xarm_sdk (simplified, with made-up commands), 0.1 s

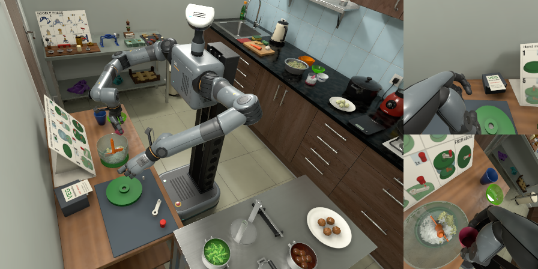R 463 -33 961, -17 51 -85, -3 -86 -51, 32, tips 16 20 124, 26 71 125, 6 67 125, -14 42 56. L 516 302 1026, 18 -45 -88, -93 -36 0, 21, tips 17 -20 107, 26 -72 109, 6 -44 75, -13 -40 66. Base. Camera 697 1022 1892, -45 -60 -66, -86 50 12
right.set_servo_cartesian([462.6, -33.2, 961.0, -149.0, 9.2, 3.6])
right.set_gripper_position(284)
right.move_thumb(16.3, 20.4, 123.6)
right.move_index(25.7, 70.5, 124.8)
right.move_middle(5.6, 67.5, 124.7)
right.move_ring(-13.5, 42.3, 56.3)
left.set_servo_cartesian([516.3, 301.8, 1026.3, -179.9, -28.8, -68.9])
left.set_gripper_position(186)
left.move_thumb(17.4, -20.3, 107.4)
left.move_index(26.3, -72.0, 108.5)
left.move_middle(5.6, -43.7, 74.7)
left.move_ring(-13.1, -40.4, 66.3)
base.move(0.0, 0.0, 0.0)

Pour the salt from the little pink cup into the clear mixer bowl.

right.set_servo_cartesian([460.9, -85.4, 959.5, -150.8, 3.5, 9.4])
right.set_gripper_position(152)
right.move_thumb(17.8, 37.6, 120.4)
right.move_index(24.7, 61.4, 122.8)
right.move_middle(5.6, 60.4, 122.5)
right.move_ring(-13.4, 42.4, 56.2)
left.set_servo_cartesian([516.3, 301.8, 1026.4, -179.9, -28.8, -68.9])
left.move_thumb(17.2, -20.9, 107.9)
left.move_index(25.8, -72.1, 108.5)
left.move_middle(5.6, -43.7, 74.8)
left.move_ring(-13.4, -40.7, 66.1)
